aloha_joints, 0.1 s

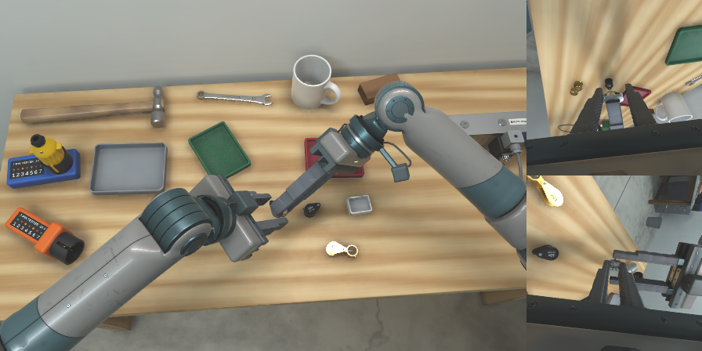R joints 59 0 -51 67 94 -85 25, 584 202 107, -39 71 -59, -29 51 81, 17. L joints 59 62 -63 120 81 -60 -7, 578 222 100, 30 -51 -81, 87 50 1, 43. Torso joints 614. Camera 332 257 840, 39 -3 -92, -7 -100 1
[1.022, 1.076, -1.095, 2.089, 1.407, -1.054, -0.129, 0.33, 1.029, 0.002, -0.897, 1.172, 1.645, -1.479, 0.434, 0.13, 0.614]

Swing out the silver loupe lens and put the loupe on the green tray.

[1.011, 1.088, -1.093, 2.079, 1.419, -1.040, -0.161, 0.33, 1.029, 0.002, -0.896, 1.171, 1.645, -1.479, 0.433, 0.00, 0.614]
